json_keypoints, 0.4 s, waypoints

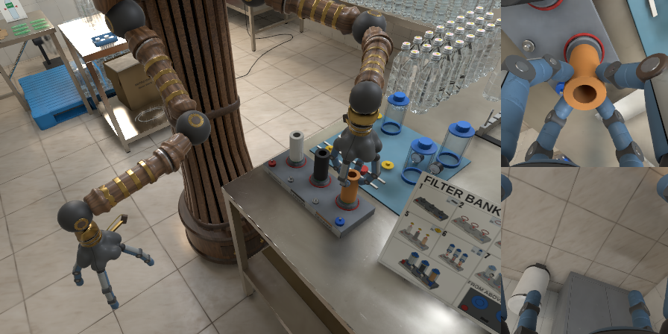R 625 -554 -7, 0 0 -100, 99 -17 0, 195, tips 0 -110 179, 109 0 179, 0 109 179, -109 0 179. L 773 215 162, 0 0 -100, -42 91 0, 42, tips 0 31 178, 31 0 177, 0 -30 178, -30 0 178. Base. Camera 1322 -325 924, -68 26 -69, 43 90 -8
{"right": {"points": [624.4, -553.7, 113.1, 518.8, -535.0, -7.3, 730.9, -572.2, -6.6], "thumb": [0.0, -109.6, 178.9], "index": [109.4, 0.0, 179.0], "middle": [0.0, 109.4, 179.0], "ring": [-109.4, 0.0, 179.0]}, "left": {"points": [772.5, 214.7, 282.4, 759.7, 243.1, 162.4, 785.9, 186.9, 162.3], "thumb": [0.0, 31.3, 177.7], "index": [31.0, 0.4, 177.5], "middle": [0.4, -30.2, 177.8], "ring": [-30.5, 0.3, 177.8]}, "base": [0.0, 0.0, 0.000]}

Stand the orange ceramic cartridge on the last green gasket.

{"right": {"points": [624.7, -553.9, 112.7, 519.0, -535.2, -7.7, 731.2, -572.4, -7.0]}, "left": {"points": [772.2, 215.6, 301.8, 757.3, 246.4, 181.9, 786.2, 185.0, 181.7], "thumb": [0.0, 33.8, 177.8], "index": [33.8, 0.5, 177.6], "middle": [0.6, -33.7, 178.1], "ring": [-33.2, 0.2, 177.9]}, "base": [-0.1, 0.1, 0.000]}
